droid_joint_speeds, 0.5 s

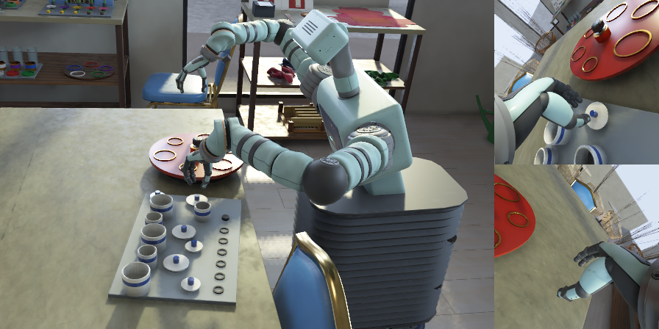R joints 127 107 -90 119 -113 74 -161, 558 -333 151, 0 0 -100, 100 9 0, 57, tips 13 4 105, 17 74 105, 3 74 105. L joints 105 80 -72 116 105 -60 34, 573 145 75, 0 -1 -100, -69 73 -1, 24, tips 13 -21 104, 17 -58 105, 4 -58 106. Torso joints 65. Base. Camera 676 1303 765, -17 -86 -48, -99 16 7

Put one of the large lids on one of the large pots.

[0.00, 0.00, 0.00, 0.00, 0.00, 0.00, 0.00, 0.29, 0.000, 0.000, 0.000, 0.000, 0.000, 0.000, 0.000, 0.000, 0.000, -0.16, -0.06, -0.04, 0.01, -0.24, 0.12, 0.02, 0.82, 0.000, -0.015, -0.002, 0.000, 0.012, -0.002, 0.000, 0.008, -0.001, 0.000, 0.000, 0.000, 0.000]
